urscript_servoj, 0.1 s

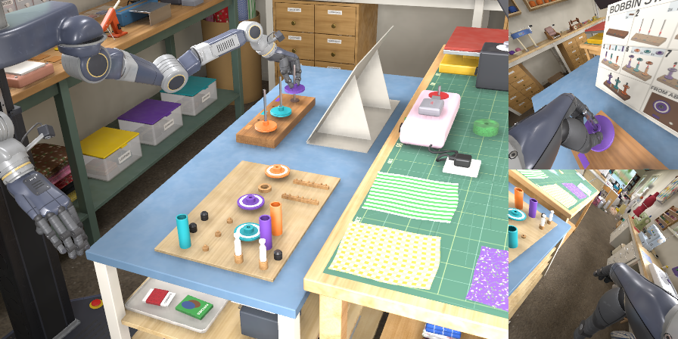R joints 43 49 -34 118 35 -115 18, 457 -257 173, 0 0 -100, 100 0 0, 96, tips 15 -12 123, 21 106 124, 4 106 125, -13 107 122, -28 104 102. L joints 79 70 -27 35 35 -61 16, 376 830 99, 32 -7 -94, -27 -96 -2, 6, tips 15 -31 125, 16 -58 126, 7 -45 63, -10 -43 56, -22 -41 51. Torso joints 527. Base. Camera 1282 -827 808, -48 73 -48, 85 53 -5
servoj([0.7516, 0.8493, -0.5978, 2.0608, 0.6044, -2.0096, 0.3104]) # right
rq_move(0) # right
set_thumb([0.015, -0.012, 0.123]) # right
set_index([0.021, 0.106, 0.124]) # right
set_middle([0.004, 0.106, 0.125]) # right
set_ring([-0.013, 0.107, 0.122]) # right
set_little([-0.028, 0.104, 0.102]) # right
servoj([1.3733, 1.2288, -0.4708, 0.6078, 0.6163, -1.0586, 0.2781]) # left
rq_move(239) # left
set_thumb([0.015, -0.031, 0.125]) # left
set_index([0.016, -0.058, 0.126]) # left
set_middle([0.007, -0.045, 0.063]) # left
set_ring([-0.010, -0.043, 0.056]) # left
set_little([-0.022, -0.041, 0.051]) # left
set_torso([0.527])
set_base([0.000, 0.000, 0.0000])

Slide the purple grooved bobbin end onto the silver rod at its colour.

servoj([0.7527, 0.8485, -0.5976, 2.0613, 0.6046, -2.0093, 0.3094]) # right
servoj([1.3699, 1.1858, -0.4657, 0.5916, 0.6099, -1.0028, 0.2584]) # left
rq_move(255) # left
set_thumb([0.017, -0.046, 0.121]) # left
set_index([0.019, -0.044, 0.121]) # left
set_little([-0.021, -0.041, 0.052]) # left
set_base([0.000, 0.000, -0.0002])
